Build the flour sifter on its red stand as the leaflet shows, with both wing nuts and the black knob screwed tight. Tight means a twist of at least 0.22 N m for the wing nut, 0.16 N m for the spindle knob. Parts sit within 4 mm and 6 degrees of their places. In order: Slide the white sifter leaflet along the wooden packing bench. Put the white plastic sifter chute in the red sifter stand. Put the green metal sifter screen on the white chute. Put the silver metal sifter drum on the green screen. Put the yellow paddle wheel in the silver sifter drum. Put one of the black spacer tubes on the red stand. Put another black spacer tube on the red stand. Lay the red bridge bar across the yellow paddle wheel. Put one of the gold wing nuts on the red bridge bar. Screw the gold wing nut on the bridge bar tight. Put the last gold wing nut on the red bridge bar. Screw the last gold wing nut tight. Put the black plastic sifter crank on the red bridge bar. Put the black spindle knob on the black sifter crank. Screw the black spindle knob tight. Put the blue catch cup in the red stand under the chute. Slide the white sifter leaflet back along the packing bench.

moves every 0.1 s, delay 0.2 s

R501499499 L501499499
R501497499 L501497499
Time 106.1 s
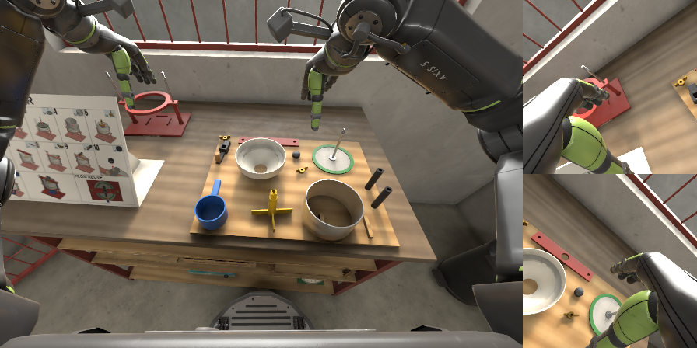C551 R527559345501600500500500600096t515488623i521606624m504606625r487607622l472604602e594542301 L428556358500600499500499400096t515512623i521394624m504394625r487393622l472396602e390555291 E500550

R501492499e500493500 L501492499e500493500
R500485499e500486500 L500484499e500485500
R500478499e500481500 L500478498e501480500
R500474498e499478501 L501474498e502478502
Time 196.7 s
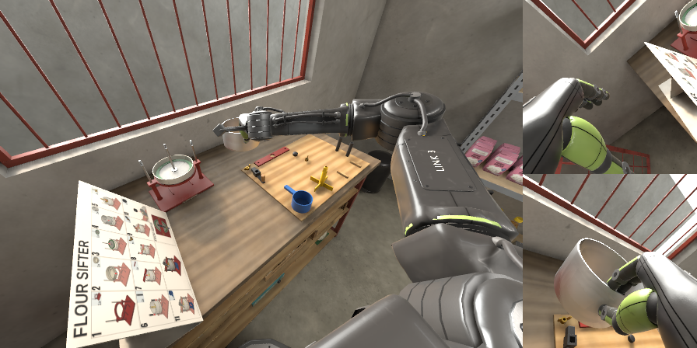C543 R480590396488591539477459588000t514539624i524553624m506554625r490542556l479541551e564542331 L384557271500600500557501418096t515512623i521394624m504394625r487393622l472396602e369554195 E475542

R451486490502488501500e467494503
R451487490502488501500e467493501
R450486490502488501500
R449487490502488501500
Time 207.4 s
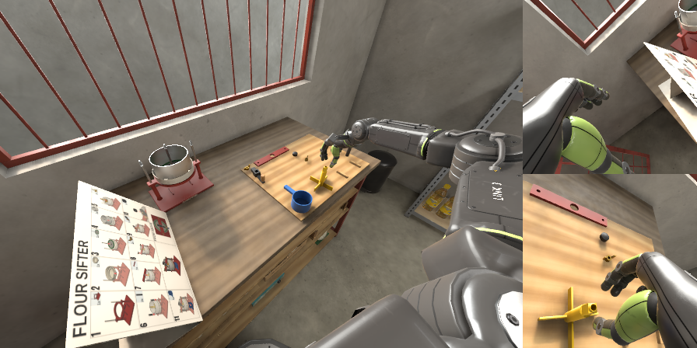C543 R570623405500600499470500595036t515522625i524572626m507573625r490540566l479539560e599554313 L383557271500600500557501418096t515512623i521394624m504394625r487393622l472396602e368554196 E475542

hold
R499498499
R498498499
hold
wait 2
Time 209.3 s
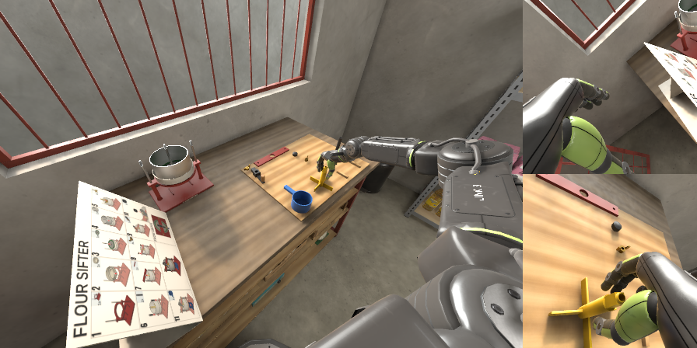C543 R569639404500600500470500595036t515522625i524572626m507573625r490540566l479539560e597558315 L383557271500600500557501418096t515512623i521394624m504394625r487393622l472396602e369554196 E475542

Rt500508500i500493500m500495500
hold
Rt500508500i500492500m500495500
Rt500506499i500492499m500495500
Rt500506500i500493500m500495500
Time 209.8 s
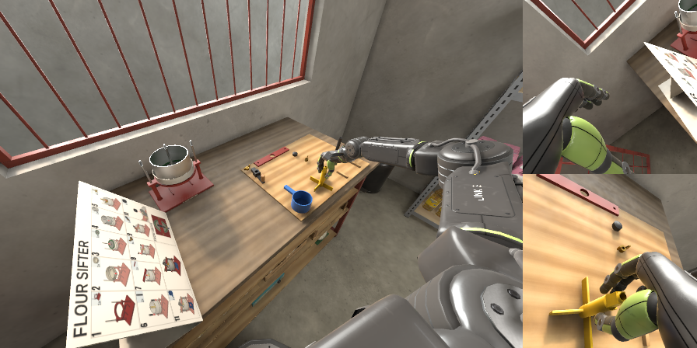C543 R569639404500600500470500595022t515529625i524565626m507568625r490540566l479539560e597558315 L383557271500600500557501418096t515512623i521394624m504394625r487393622l472396602e369554196 E475542

Rm500495500
Rt500500499i499499500m500495500
Ri499499499m500495500
Rm500495500
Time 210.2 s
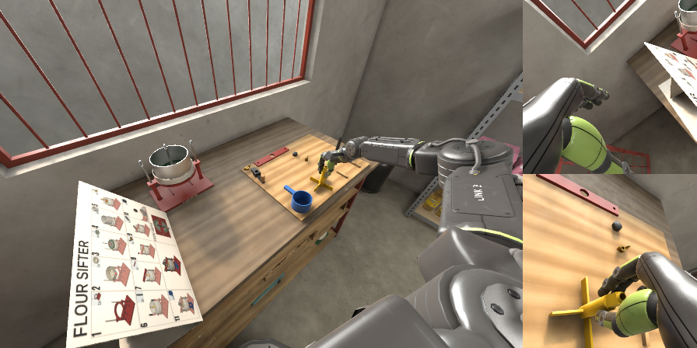C543 R569639404500600501470499595015t515531625i525561627m506562625r490540566l479539560e597558315 L383557271500600500557501418096t515512623i521394624m504394625r487393622l472396602e369554196 E475542

Rm500494500
Rt501507499i499495499m500498499
Rt502513497i499493498m499497498r500500497l501500497
Rt501513497
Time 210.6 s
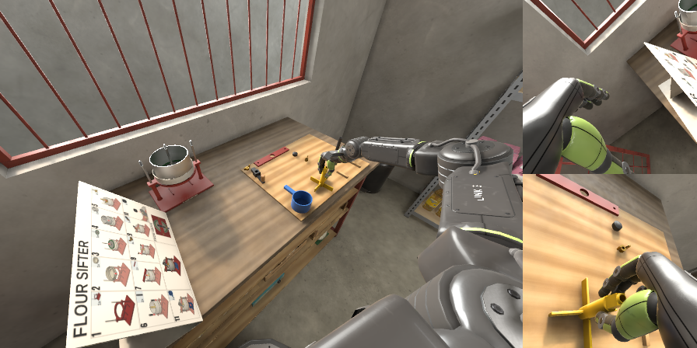C543 R569639404500600501470500595014t515529624i524560626m507557626r490540566l479539560e597558315 L383557271500600500557501418096t515512623i521394624m504394625r487393622l472396602e368554196 E475542

Rt501513496i499493497m500496497r500500497
Rr500500497l501500497
Ri498492498
Rr500500497
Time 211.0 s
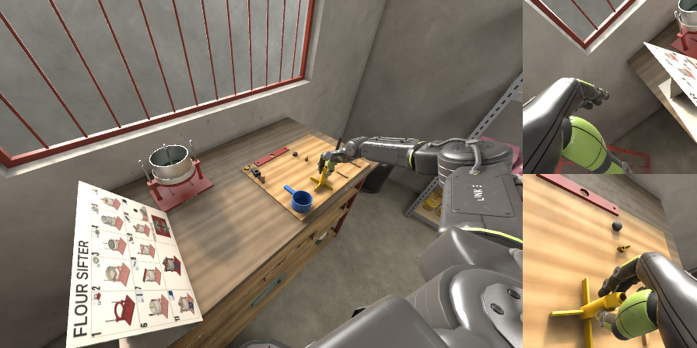C543 R569639404500600500470500595012t514532624i524560625m506558625r490540562l479539556e597558315 L383557271500600500557501418096t515512623i521394624m504394625r487393622l472396602e369554196 E475542

R500497499t502513496m499495498r500501497l500500498
R500488499i499491497l500500498
R498478500r500501497l500501498
R490468502t502514496r500501498
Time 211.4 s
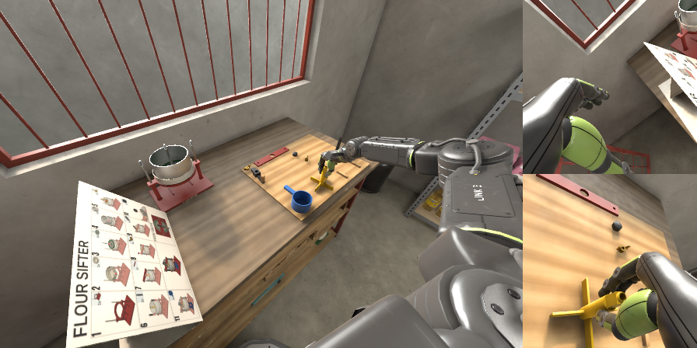C543 R569637404500600500470500595012t514532624i524560626m506558625r490540559l479539553e597558315 L383557271500600500557501418096t515512623i521394624m504394625r487393622l472396602e368554196 E475542

R481463504i498491497l500501499
R474463506m500494498r500501499l500501499
R471467506t502514496r500501499e488486509
R469468507l500501499
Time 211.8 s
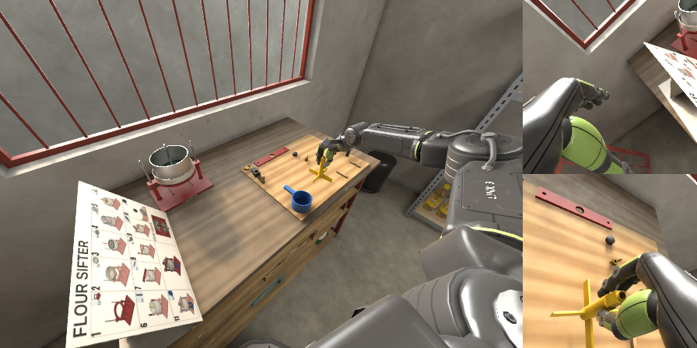C543 R562623406500600501470499595011t514532624i525559626m506558625r490541557l479541552e597553315 L383557271500600500557501418096t515512623i521394624m504394625r487393622l472396602e368554196 E475542

R470468507500499500500t502515495i498491496m500494497r499501499
R471469506i497490496
R471469506t502516495
R470469507r500501500
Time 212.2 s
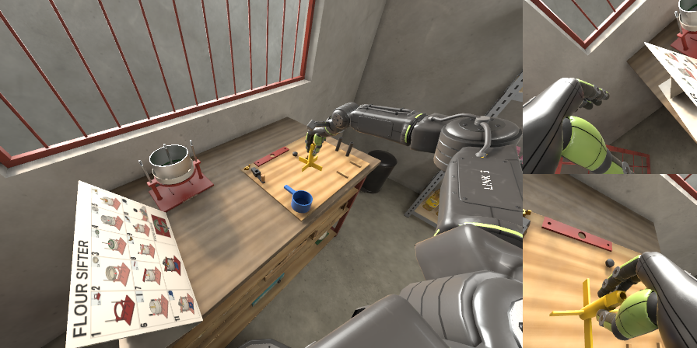C543 R549610409500600500469500595011t515532624i524559625m506558625r490542556l478542551e591547319 L383557271500600500557500418096t515512623i521394624m504394625r487393622l472396602e369554196 E475542

R469469507
R470469507500499500500e475484511
R470468507e474485510
R470468506e473487510
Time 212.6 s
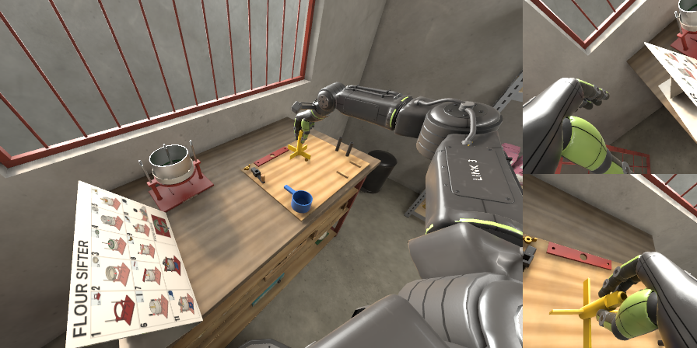C543 R538599412499600500469500595011t515532624i524559625m506558625r490543556l478542551e585544323 L384557271500600500557501418096t515512623i521394624m504394625r487393622l472396602e369554196 E475542

R470469506
R470469507
R471470507
R476476505
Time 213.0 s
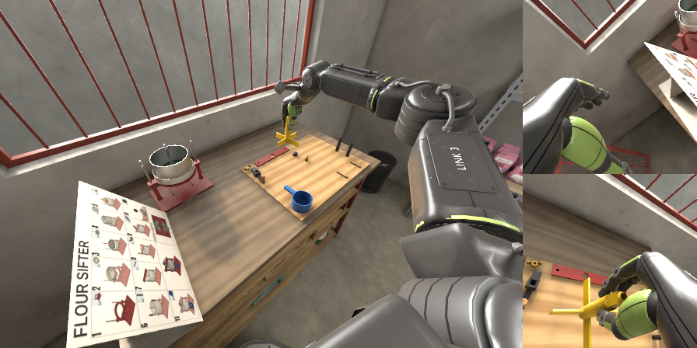C543 R525586416499600500468500595011t515532624i524559625m506558625r490543556l478542551e574538327 L384557271500600500557501418096t515512623i521394624m504394625r487393622l472396602e369554195 E475542

R483482503
R493490501
hold
hold
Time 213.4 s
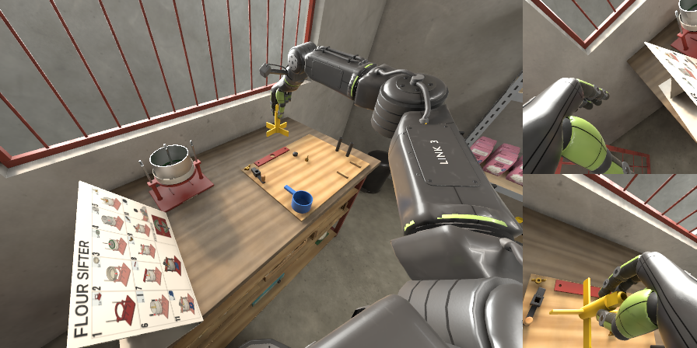C543 R515577418499600500468500595011t515532624i524559625m506558625r490543556l478542551e562535329 L384558271500600500557500418096t515512623i521394624m504394625r487393622l472396602e369554195 E475542

hold
hold
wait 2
R502499499
hold
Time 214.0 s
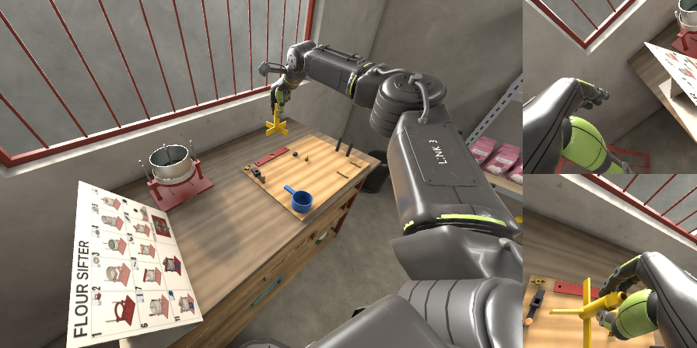C543 R515577418499600500468500595011t515532624i524559625m506558625r490543556l478542551e562535329 L384557271500600500557501418096t515512623i521394624m504394625r487393622l472396602e369554195 E475542

hold
hold
R500499498t501516495 B500499503
B500497511
B500494524
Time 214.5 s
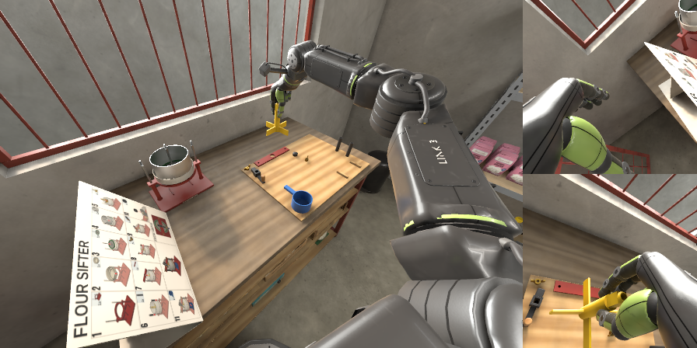C543 R516577418499600500468500595011t515532624i524559625m506558625r490543556l478542551e562535330 L384557271500600500557501418096t515512623i521394624m504394625r487393622l472396602e369554195 E475542

B500491537
R502499499 B499488548
B499485557
B500483565
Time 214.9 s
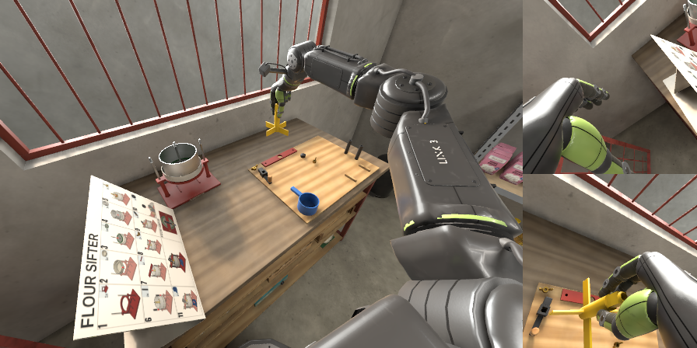C543 R516577418499600500468500595011t514532624i524559625m506558625r490543556l478542551e561535331 L384558271500600500557500418096t515512623i521394624m504394625r487393622l472396602e370554193 E475542

B500482572
B500482576
B500481577
B500481576
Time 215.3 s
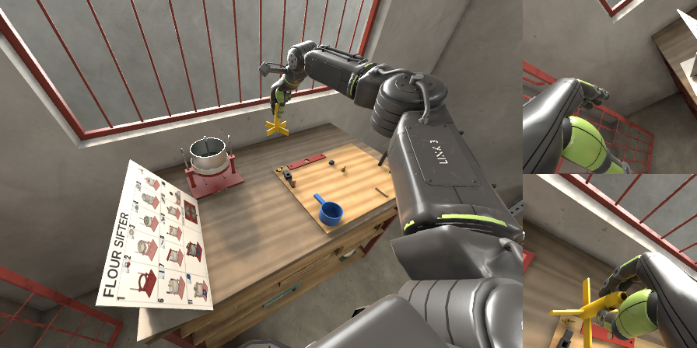C543 R516577418499600500468500595011t514532624i524559625m506558625r490543556l478542551e559535332 L384557271500600501557501418096t515512623i521394624m504394625r487393622l472396602e370554192 E475542

B500482573
B500483567
B500485560
B500487551
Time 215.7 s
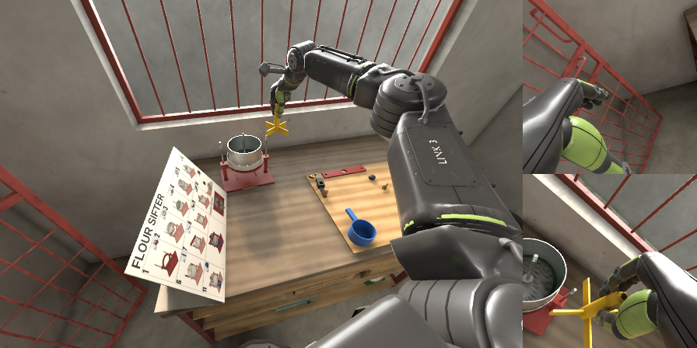C543 R516577418499600500468500595011t514532624i524559625m506558625r490543556l478542551e562535329 L384557271500600501557501418096t515512623i521394624m504394625r487393622l472396602e369554195 E475542

B500490541
B500493529
B500496516
hold
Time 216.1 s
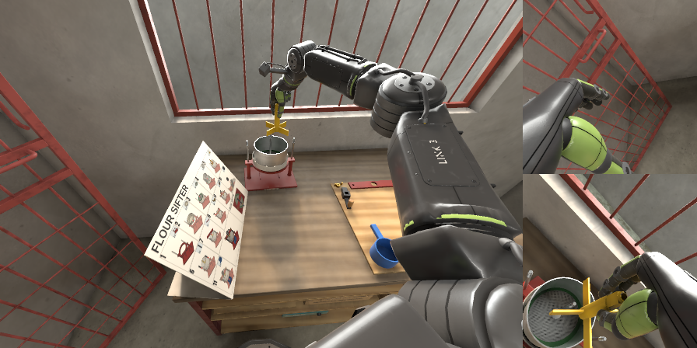C543 R516577418499600500468500595011t514532624i524559625m506558625r490543556l478542551e561535330 L384557271500600501557501418096t515512623i521394624m504394625r487393622l472396602e369554194 E475542

hold
hold
hold
E498500
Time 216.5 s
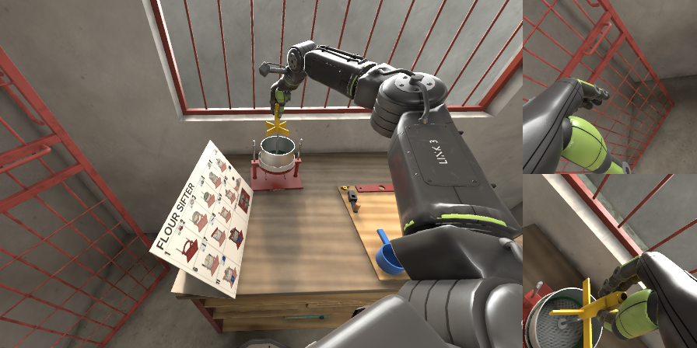C543 R516577418499600500468500595011t514532624i524559625m506558625r490543556l478542551e562535329 L384558271500600500557501418096t515512623i521394624m504394625r487393622l472396602e369554195 E475542

E483500
E455500
E423500
E398500
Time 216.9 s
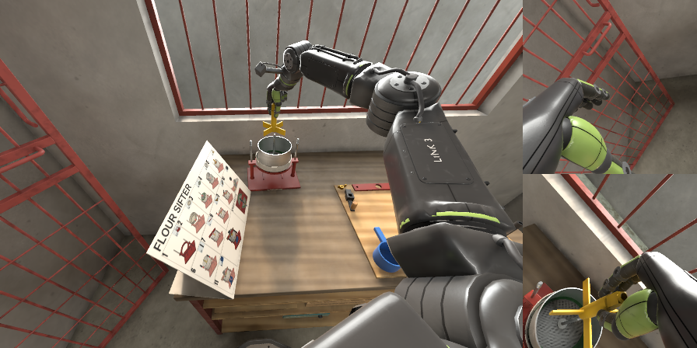C543 R503577419499600500462500593011t514532624i524559625m506558625r490543556l478542551e555535333 L381557264500600500562501422096t515512623i521394624m504394625r487393622l472396602e371554187 E471542

E390500
E403500
E433500
hold
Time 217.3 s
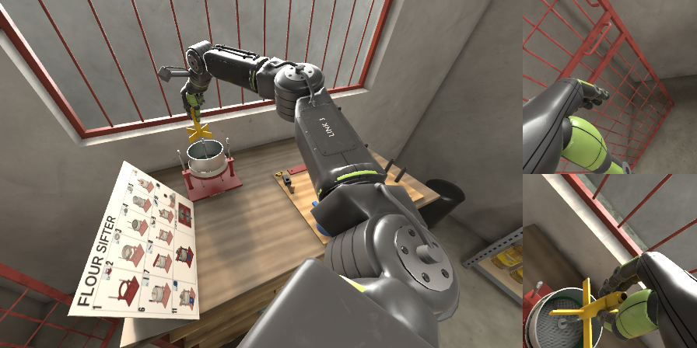C543 R422577403499600500427500568011t514532624i524559625m506558625r490543556l478542551e505535347 L377557210500600500590501456096t515512623i521394624m504394625r487393622l472396602e400554137 E446542

hold
hold
hold
hold
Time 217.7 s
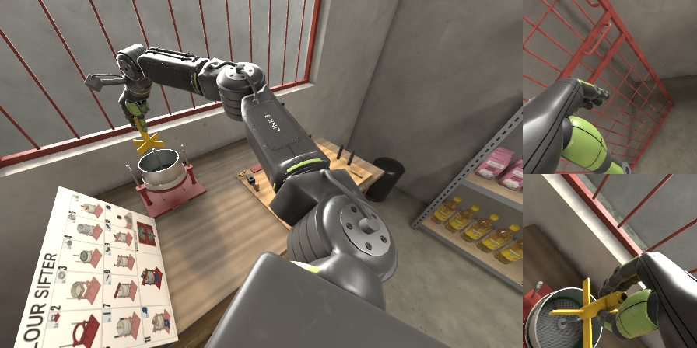C543 R401577392499600500419500559011t514532624i524559625m506558625r490543556l478542551e490535347 L380558196500600500594501467096t515512623i521394624m504394625r487393622l472396602e412554126 E439542

hold
R505504501501497501500
R507508502501494502500
R507506502501496502500
hold
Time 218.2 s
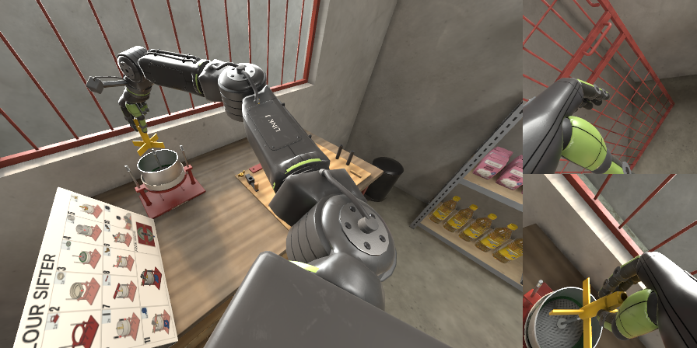C543 R402579393498600501416498555011t514532624i524559625m506558625r490543556l478542551e493536349 L380558195500600500594501467096t515512623i521394624m504394625r487393622l472396602e412554125 E439542

hold
hold
hold
R501499499
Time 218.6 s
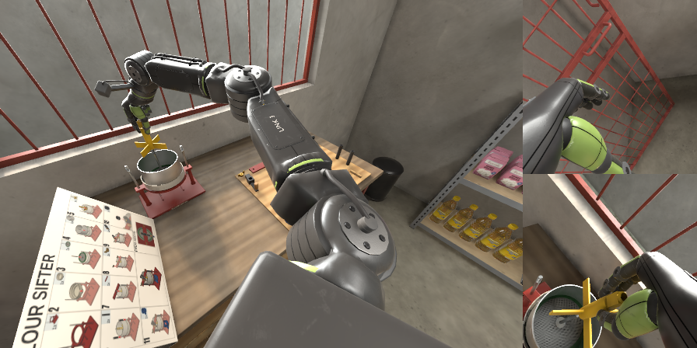C543 R402579393497600501416497554011t514532624i524559625m506558625r490543556l478542551e494536349 L380557195499600500594501467096t515512623i521394624m504394625r487393622l472396602e412554125 E439542

R501500499
R501501499
R501501499500499500500
hold
R501500499
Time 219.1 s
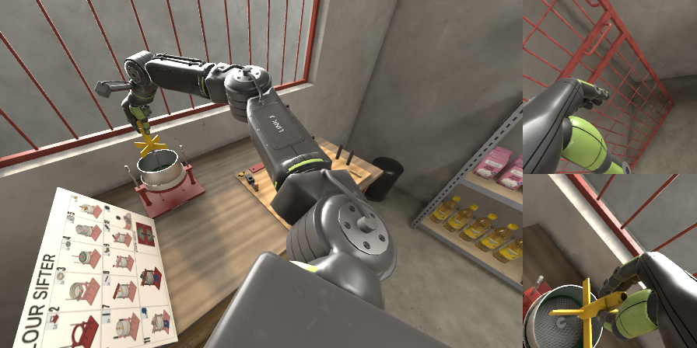C543 R402580393497600501416497554011t514532624i524559625m506558625r490543556l478542551e494537349 L380557195500600500594501467096t515512623i521394624m504394625r487393622l472396602e412554125 E439542

R501502499
R501503500
R502503500
R501502499
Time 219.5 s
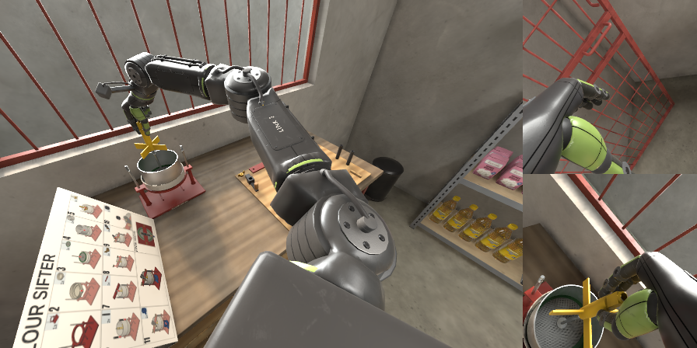C543 R402581393498600501415497553011t514532624i524559625m506558625r490543556l478542551e494537349 L380558195500600500594501467096t515512623i521394624m504394625r487393622l472396602e412554125 E439542

R501502499
hold
hold
hold
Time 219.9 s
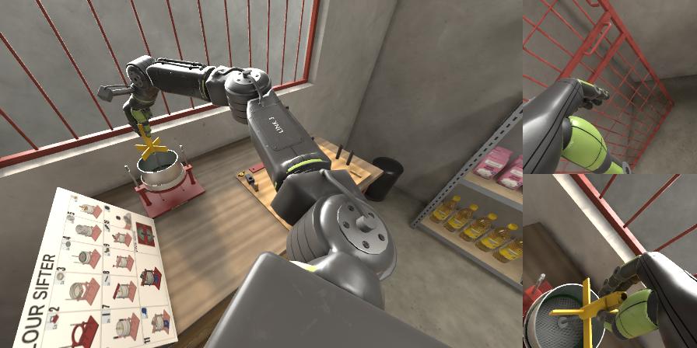C543 R402583393498600501415497553011t514532624i524559625m506558625r490543556l478542551e494538349 L380557195500600500594501467096t515512623i521394624m504394625r487393622l472396602e412554125 E439542

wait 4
R502501499
R502505499
R501515499
R501524499
R501528500t500516495i498489496m500495498
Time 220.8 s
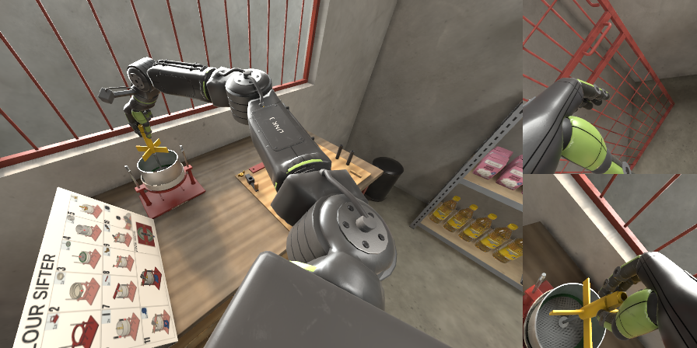C543 R402584393497600501415497553011t514532624i524559625m506558625r490543556l478542551e494539350 L380558195500600500594501467096t515512623i521394624m504394625r487393622l472396602e412554125 E439542

R502528500
R502528499e498509501
R501528499
R500527498
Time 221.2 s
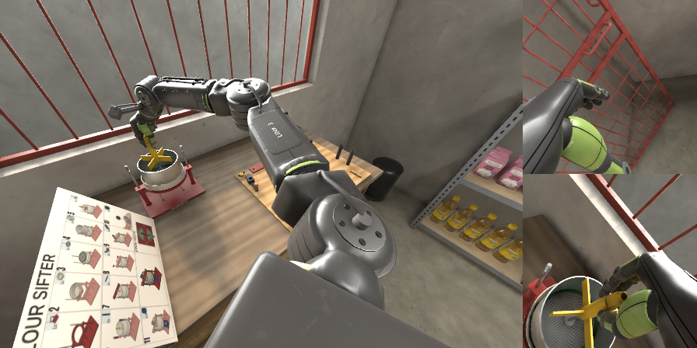C543 R402597393498600501415497553011t513533624i524559625m506559625r490543556l478542551e494544351 L380558195500600500594501467096t515512623i521394624m504394625r487393622l472396602e412554125 E439542

R501526499t503515495m500493497
R502518499
R501510499
R501505499
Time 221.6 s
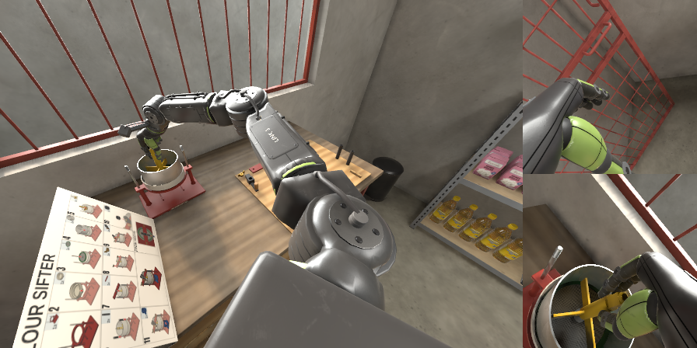C543 R402609393498600501415497553011t512533624i524559625m506559625r490543556l478542551e494549351 L380557195500600500594501467096t515512623i521394624m504394625r487393622l472396602e412554125 E439542

R501503499t502512497i498492497m500495498
R501501499t501504499i499497499m500498499
R501500499499500500500t500499500i500501500m500501500
Rt500497500i500503500m500504500
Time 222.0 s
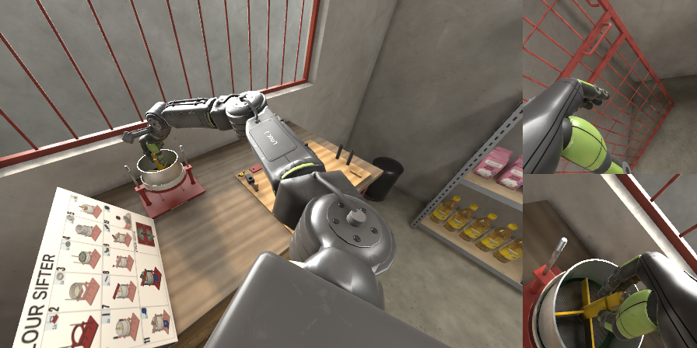C543 R402611393497600501415497553012t513532624i524559625m506559625r490543556l478542551e493550351 L380557195499600500594501467096t515512623i521394624m504394625r487393622l472396602e412554125 E439542

Rt500495500i500505500m500505500
R501499499t501490500i500511500m500512500r500498503l500499504
Rt502494500i500509500m500509500r500499503l500499503
Ri500505500m500505500r500498506l501498506
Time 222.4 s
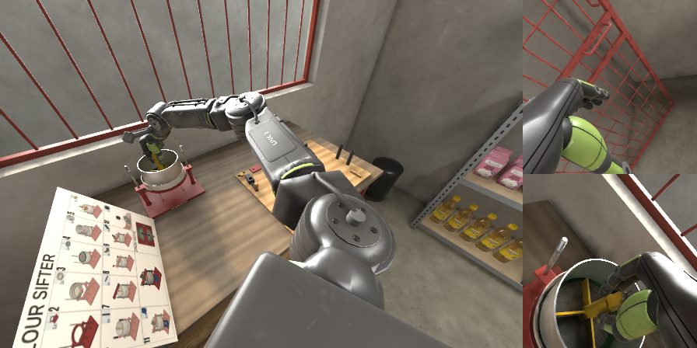C543 R402612392498600500415498553021t513528624i524563625m506563625r490543556l478541551e493550351 L380557195500600500594501467096t515512623i521394624m504394625r487393622l472396602e412554125 E439542

Rl500500503
Rl500500503
Rr500500502l500500502
Rr500500502
